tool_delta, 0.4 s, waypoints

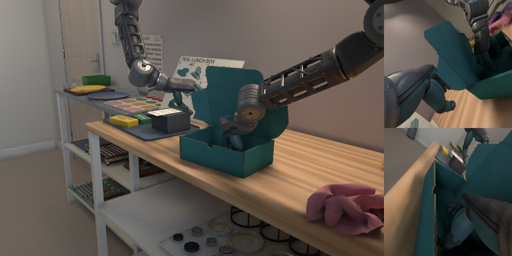R 126 373 997, 11 99 5, -32 -1 95, 68, tips 10 6 124, 20 90 125, 4 89 125, -12 90 122. L 14 261 1195, 47 85 22, -88 44 18, 30, tips 15 -24 124, 21 -69 125, 4 -69 125, -13 -70 122. Base. Camera 1250, 0 27 96, 100 0 0

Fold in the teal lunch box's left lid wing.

R495493517502498500499t504499501i500498501m500500500r500500500 L554492490497479478501t500500500i501499500m500500500r500500500 B500500500
